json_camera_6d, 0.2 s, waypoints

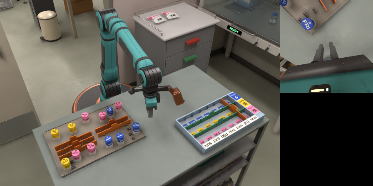R 49 97 1255, 2 76 65, -10 -65 75, 20. Base. Camera 1869, -2 -76 -65
{"arm": {"position": [0.049, 0.097, 1.255], "rotation": [-0.995, 0.081, -0.064, -0.101, -0.650, 0.753], "gripper": 0.020}, "base": [0.000, 0.000, 0.000]}

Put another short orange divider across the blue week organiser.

{"arm": {"position": [-0.015, 0.106, 1.247], "rotation": [-0.967, 0.181, -0.181, -0.255, -0.630, 0.733], "gripper": 0.020}, "base": [0.000, 0.000, 0.000]}
